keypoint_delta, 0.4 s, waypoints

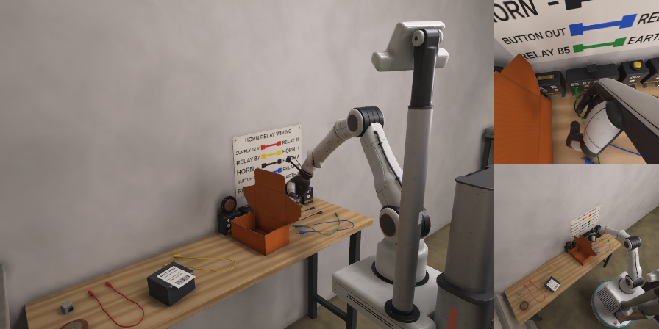R 132 675 1485, -41 75 -51, -25 45 86, 9, tips 25 45 154, 25 89 157, 9 62 105, -14 57 94, -30 56 85. Base. Camera 761, -1 28 96, 100 5 0

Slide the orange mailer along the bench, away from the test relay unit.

R475516470531516503509508506t500500500i499500500m500500500r500500500l501500500
